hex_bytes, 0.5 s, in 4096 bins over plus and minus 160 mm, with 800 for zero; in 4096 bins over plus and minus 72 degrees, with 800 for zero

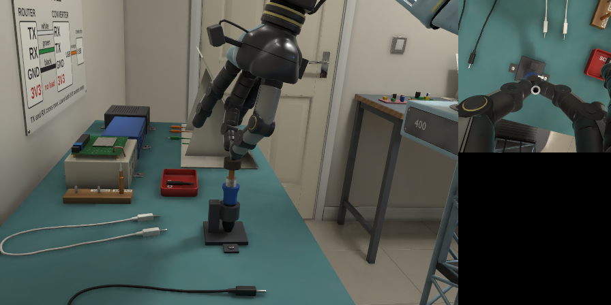R 21 169 572, -29 96 -3, -37 -8 92, 5, tips 0 -15 176, 30 95 177, 0 14 178, -30 95 177. Camera 1186, 2 31 95, 100 -6 0

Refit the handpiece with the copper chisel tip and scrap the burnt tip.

7DC7F9896800800800FFF800800800800800800800800800800800800
